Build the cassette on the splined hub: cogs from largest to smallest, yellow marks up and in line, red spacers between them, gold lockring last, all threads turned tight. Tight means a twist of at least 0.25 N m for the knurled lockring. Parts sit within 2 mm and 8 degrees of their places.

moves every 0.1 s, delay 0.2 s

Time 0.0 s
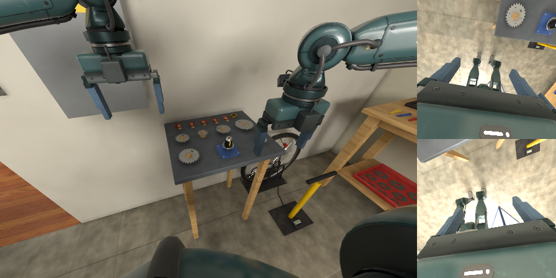C539 R544561315501600500597499523110e609496280 L456541327500600500598500521110e403504277 E487539

hold
B501499500
B505496501
B509491502
B514487504
B519483505
B523479506
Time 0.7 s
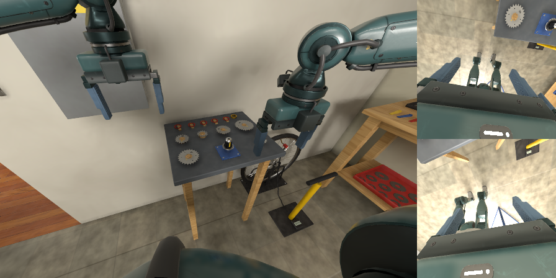C539 R544561315501600500597499523110e610496281 L456541327500600500598500521110e404504278 E487539

B527475506
B530473507
B533470508
B536467509
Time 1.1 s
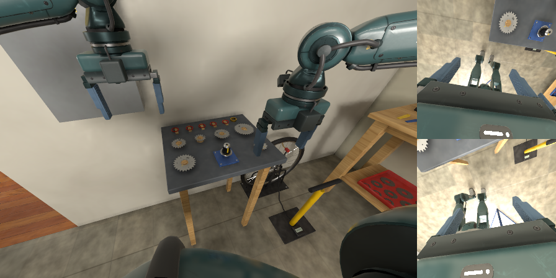C539 R544561315501600500597499523110e610496282 L456541327500600500598500521110e404504279 E487539

B538465509
B540464510
B541463510
B541463510
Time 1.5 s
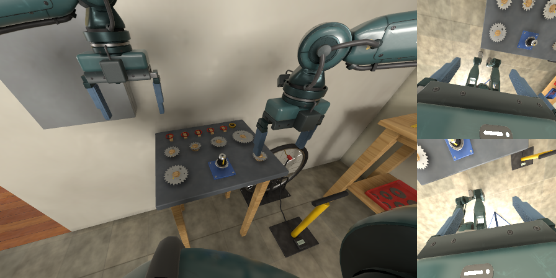C539 R544561315501600500597499523110e610496283 L456541327500600500598500521110e404504279 E487539

B541463510
B541463510
B540464510
B539465509
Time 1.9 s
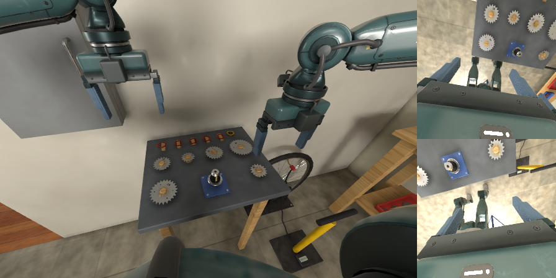C539 R544561315501600500597499523110e610496283 L456541327500600500598500521110e404504279 E487539

B536467509
B533469508
B530472507
B528475507
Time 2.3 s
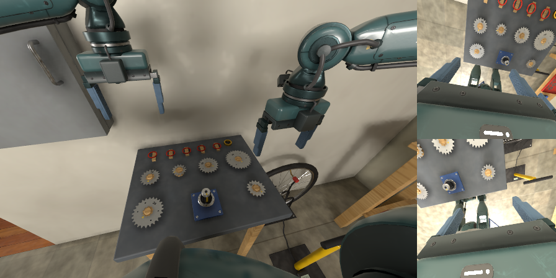C539 R544562315500600500597500523110e610496282 L456541327500600500598500521110e404504278 E487539

B524479506
B519483505
B515486503
B510490502
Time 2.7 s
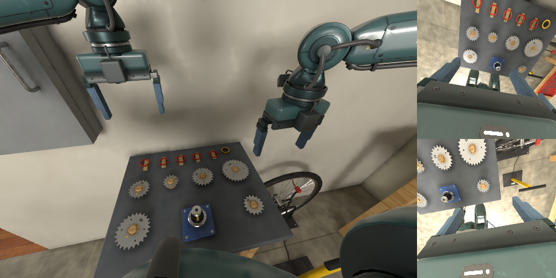C539 R544562315500600500597500523110e609496281 L456541327500600500598500521110e403503277 E487539

B506495502
hold
hold
hold
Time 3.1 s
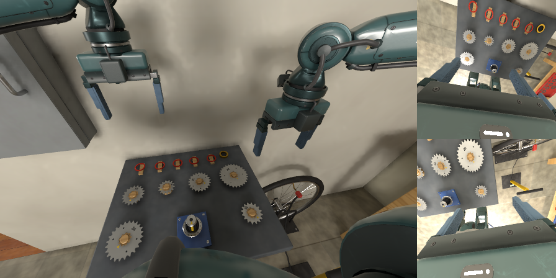C539 R544562315500600500597500523110e609496280 L456541327500600500598500521110e403504277 E487539

hold
hold
hold
hold
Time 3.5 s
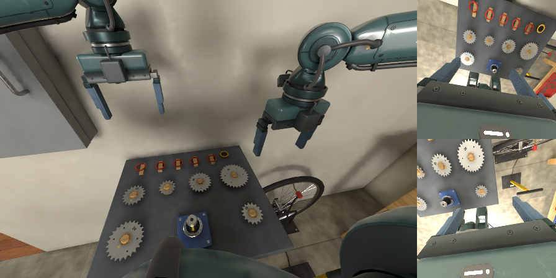C539 R544562315500600500597500523110e609496280 L456541327500600500598500521110e403504277 E487539

R500502500 L500502500
R500508500e500508500 L500508500e500508500
R500516500e500517500 L500516500e500517500
R500522500e500522500 L500522500e500522500
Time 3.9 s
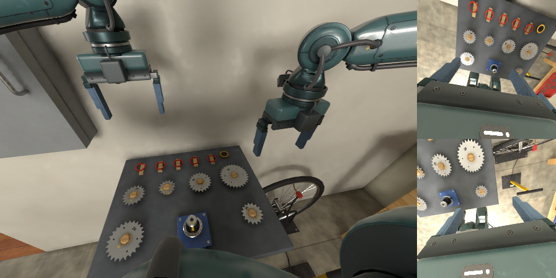C539 R544562315501600500597499523110e609497280 L456542327500600500598500521110e403505277 E487539

R500521500e500521500 L500521500e500521500
R500517500e500519499 L500517500e501518500
R500509500e500511499 L500509500e501511500
hold
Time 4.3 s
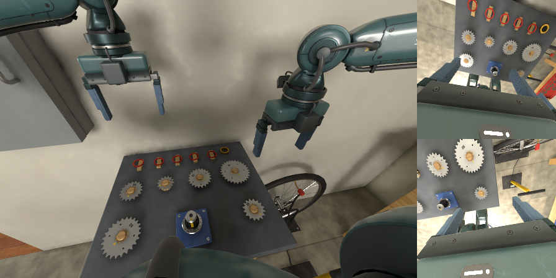C539 R544562315501600500597499523110e609497280 L456542327500600500598500521110e403505277 E487539

hold
hold
hold
E504499
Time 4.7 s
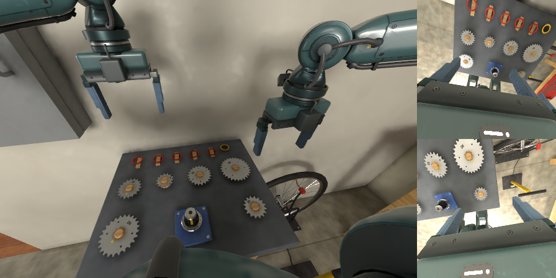C539 R544561315501600500597499523110e609496280 L456541327500600500598500521110e403504277 E487539

E520495
E542489
E554486
E545488
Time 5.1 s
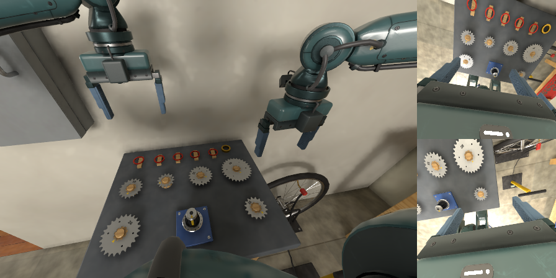C538 R548562313501600500598499518110e611496275 L460541329500600500599500517110e405504281 E489538

hold
hold
hold
hold
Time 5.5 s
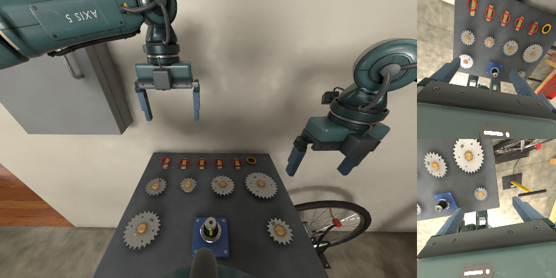C535 R562563303501600500600499501110e617497254 L479542333500600500600500499110e416505296 E500536

hold
hold
hold
hold
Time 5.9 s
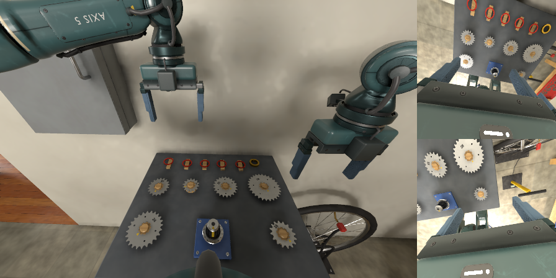C535 R562563303501600500600499500110e618498253 L479542334500600500600500499110e416505297 E500535

R502500500500501500500
R505499500501502500500
R508498500501503500500
R511498500501504500500e504501490
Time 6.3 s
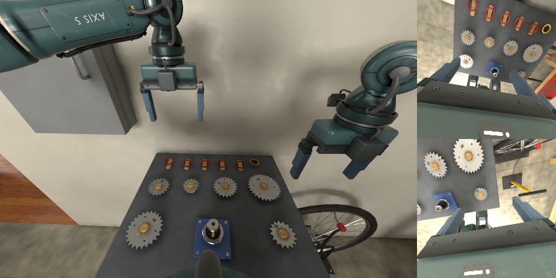C535 R563563303501600500600499499110e618498253 L479543334500600500600500499110e416505297 E500535

R513498500501505500500e505501487
R515497499501506501500e506503485
R517498498501507501500e509506483
R518498497502507501500e509508482
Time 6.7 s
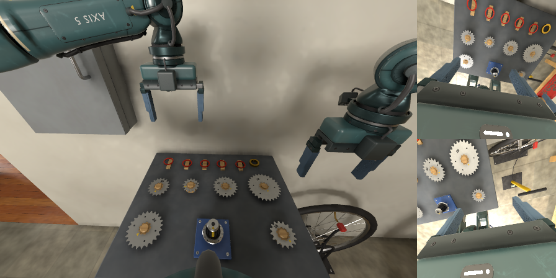C535 R568562302500600502600500493110e621499248 L479542334500600500600500499110e416505297 E500535

R519499497502508502500e509510481
R519499496501508503500e510512481
R519500495501508503500e510514481
R517502495501508504500e510517481
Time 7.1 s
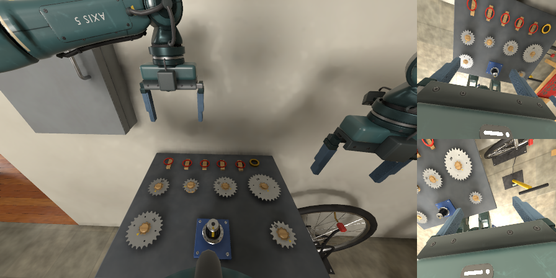C535 R576561301497600505598504481110e625504240 L479543334500600500600500499110e416505297 E500535

R515504495501508505500e510520483
R513506494501507505500e509522485
R511507494500506505500e509524487
R507509496500505506500
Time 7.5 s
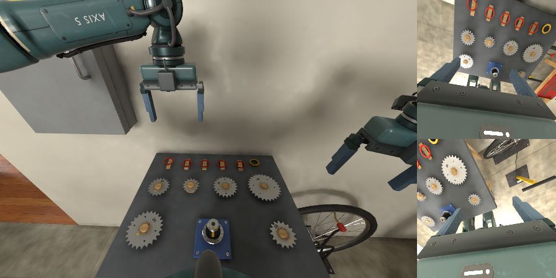C535 R582562299491599507595511470110e629513232 L479543334500600500600500499110e416505297 E500535

R504510497499504507500e508527494
R500511498499502506500e507526498
R496511499499501506500e506527502
R493511500499499506500e505528506
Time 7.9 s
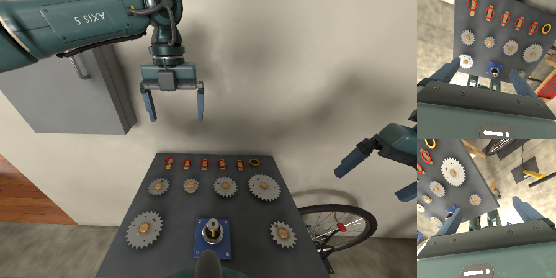C535 R585566297482598507591520464110e633524229 L479542334500600500600500499110e416505297 E500535

R490510502499497505500e504527511
R487509503499496504500e503524515
R485508504499496503500
R483507505499495502500e500519521
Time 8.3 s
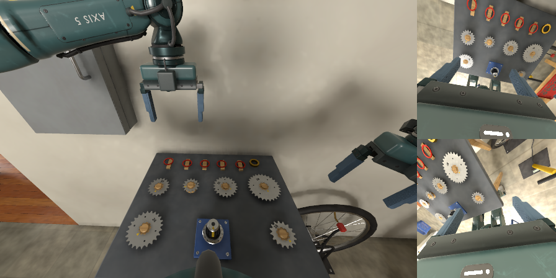C535 R581570298473596506590527466110e634536233 L479542334500600500600500499110e416505297 E500535

R482506504499493501500e499515523 Le499498499
R482505505499492500500e497510524 Le500499499
R482503505500492498500e497507526
R484501505500492496500e496502526
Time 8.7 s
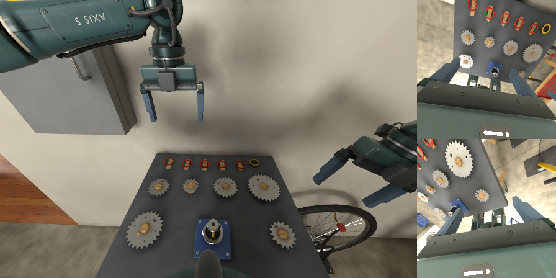C535 R574573300471596502592529473110e634543243 L479543334500600500600500499110e416505297 E500535

R486501504500493496500e495498525
R487500504500493495500e495496523
R489499504500493494500e494493522 Le500500499
R491499504501494494500e494490520 Le500500499
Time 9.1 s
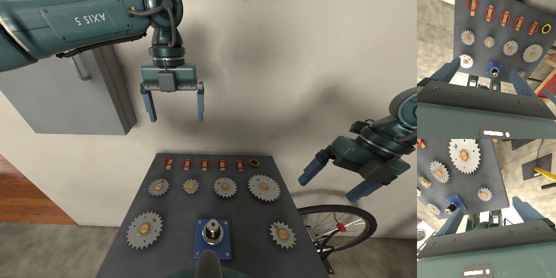C535 R568574302476597499596523484110e632543253 L479543334500600500600500499110e416505297 E500535

R493498503501495493500e494491517
R494498503501495493500e494489515
R495498503501495494500e494487513
R497497503501496494500e495490511
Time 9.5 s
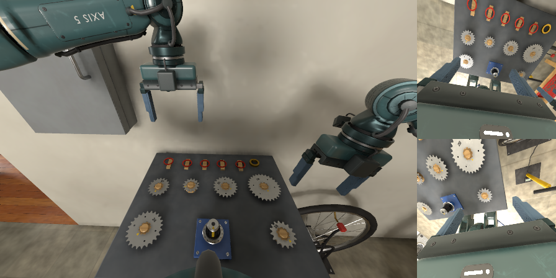C535 R564573303486599498599513493110e629538261 L479543334500600500600500499110e416504296 E500535

R498497502501497494500
R499498502501498495500e496491507
R500498502501498496500
R500498501501499497500
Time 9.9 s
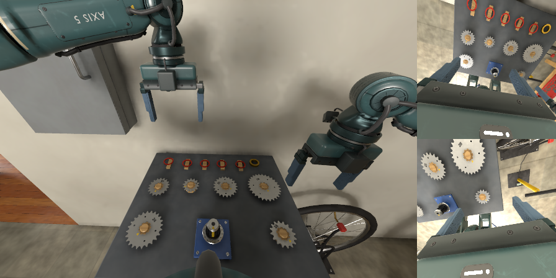C535 R563572305496600499600504498110e627534266 L479542334500600500600500499110e416504296 E500535

R500499500500499498500e498496503
R500500500e499496501
R500500500500500499500e500497500
hold
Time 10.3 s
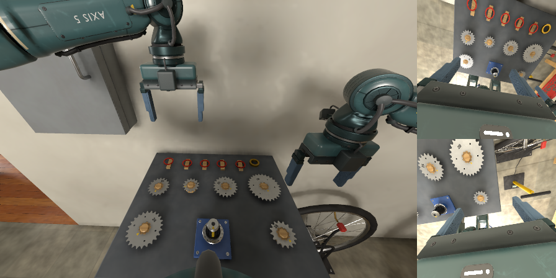C535 R563572305500600500600500500110e626532267 L480543334500600500600500499110e416504296 E500535

hold
R499501502 L499501501500500500460
R496506509500497500500 L495508507500499500460
R493512518500494500500 L490516514500498500460
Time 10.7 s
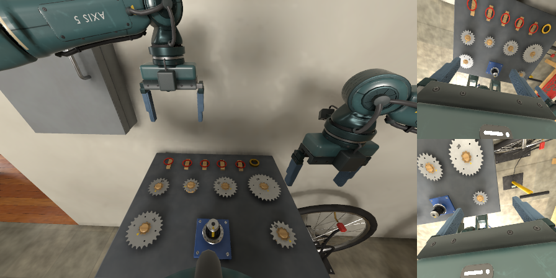C535 R563571305501600500600499500110e626531267 L479543334500600500600500499110e416504296 E500535

R490518528500492500500 L485525521500497500460
R487522534501491500500 L481531526500496500467
R485526537501491500500 L478536529500496500500
R485529539500490500500 L477538530500496500500
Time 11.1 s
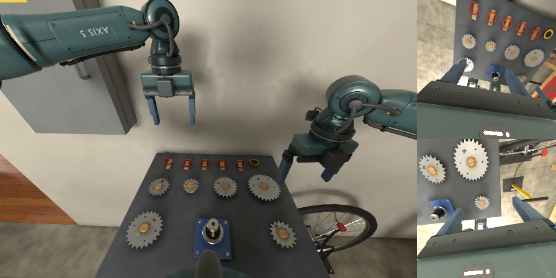C535 R559577314500600500600500509110e621533276 L475551340500600500600500502077e414510298 E500535

R485531539500490500500 L478540530500496500500
R486533537501490500500e480509523 L479541530501496500500
R488535532501490500500 L480543528501496500500
R490535526501491501500 L481544525500496500500
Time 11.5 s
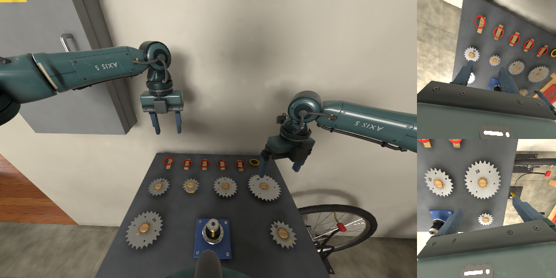C535 R553590330500600499597500524110e612538287 L465567353500600499600500509058e412520301 E500535

R493532517501491501500 L483546523500496500500
R497526510501492500500 L485547521501496500500
R499514504501495500500 L487546517501496500500
R499504501 L490544513501496500500
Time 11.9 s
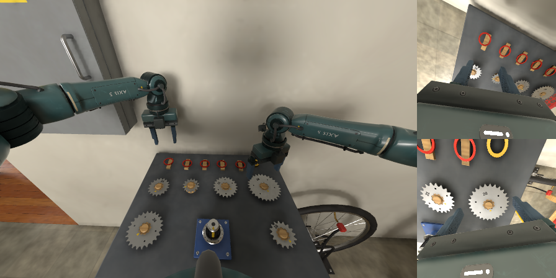C535 R549604340500600499593500537110e606543292 L457587364500600499599500515058e413531304 E500535

L495537507500497500500
L498528503500497501500
L499515501
hold
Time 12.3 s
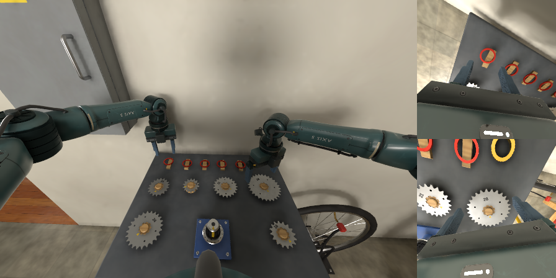C535 R548606341500600500592500540110e606544293 L454605369500600499598500520058e416539306 E500535

L500500500
hold
R500502500
R500508501
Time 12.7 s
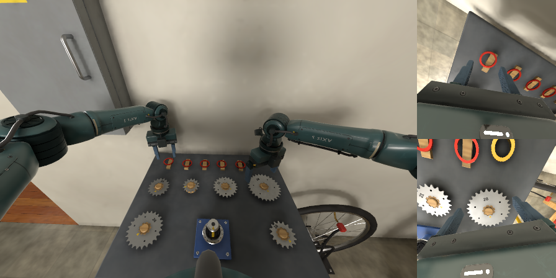C535 R548606341500600500592500540110e606544293 L454607370500600500598500521058e416540306 E500535

R499515501
R499515501
R500513500
R500510500
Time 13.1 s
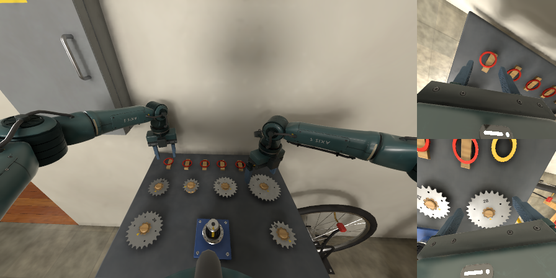C535 R548610341500600500592500540110e605546293 L454607370500600500598500521058e416540306 E500535

R500509500
R501507498
R502504496
hold
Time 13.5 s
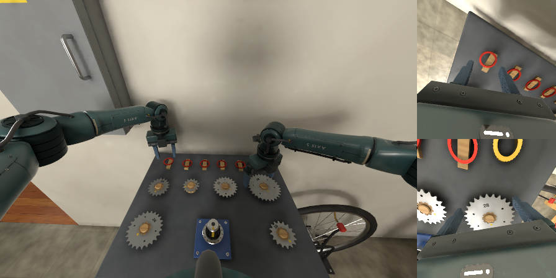C535 R548615341499600500592500540110e605548293 L454607370500600500598500521058e416540306 E500535

hold
R500500500
hold
R500500500500500500482
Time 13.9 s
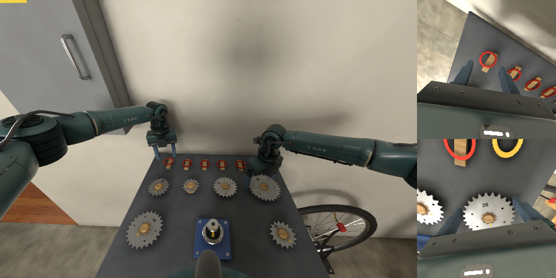C535 R549615340499600500592500540110e606548292 L454607370500600500598500521058e416540306 E500535

hold
hold
hold
R500498500
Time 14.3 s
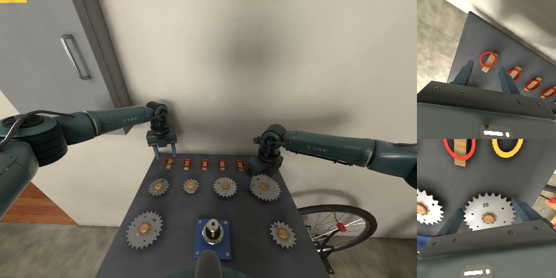C535 R549615340499600500592500540107e606548292 L454607370500600500598500521058e416540306 E500535

R500490500
R499479499500501500500
R493471494500504500500
R485468487500507500500
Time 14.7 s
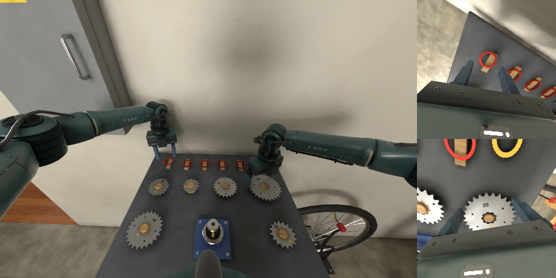C535 R549613340499600500592500539106e606546292 L454607369500600500598500521058e416540306 E500535

R476470480499508500500
R470475475499508500500e491486507 Le500501500
R466481471499508500500 Le499496499
R465485469500508500500
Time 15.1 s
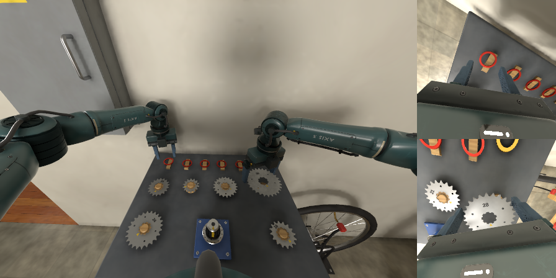C535 R541600334499600500595500530106e605541294 L454607370500600500598500521058e416540306 E500535

R464489469500508500500
R464491469499508500500
R464493468499508500500
R464495468500509500500
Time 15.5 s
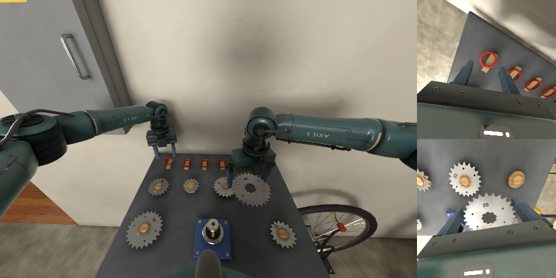C535 R526594320500600501598500518106e597537299 L454607370499600500598501521058e416539306 E500535

R463497468500509501500
R464498469499508501500
R470500474499508500500
R476502480500507500500
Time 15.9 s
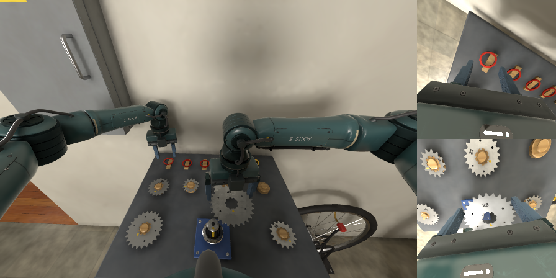C535 R511592307500600501600500506106e584536305 L454607370500600500598500521058e416539306 E500535

R487507488
R496511496
R500508500
hold
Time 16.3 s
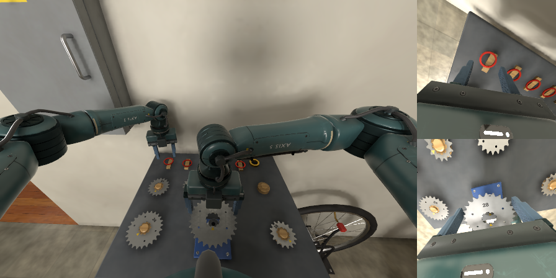C535 R502594299500600501600500498106e577538308 L454607370500600500598500521058e416539306 E500535

hold
hold
R502501501 L500505501
R503504502 L501510503
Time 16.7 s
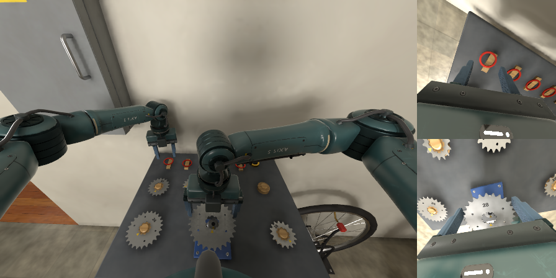C535 R502596299500600501600500498106e577538308 L454607370500600500598500521058e416539306 E500535

R502507502e502500499 L501512503500499500500
R500508501 L501511503e504503501
R500507500 L500511502e505502502
R500507499 L500510501
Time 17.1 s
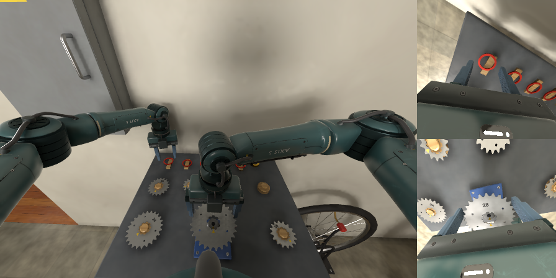C535 R503597300500600501600500498106e578537307 L454610370500600500598500522058e417540307 E500535

R500508500 L500511499
R500507500 L500506500
R500509500
R500511500
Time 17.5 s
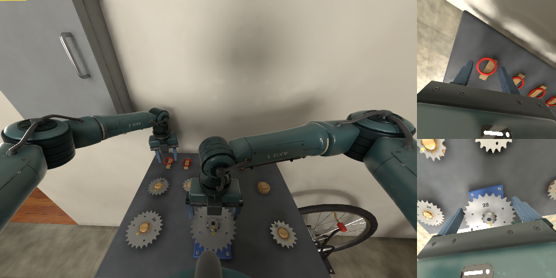C535 R503600300500600501600500498106e578539307 L454615371500600500598500522058e418543307 E500535

R500511500
R500511500 L500500500
R500509500
R500506500
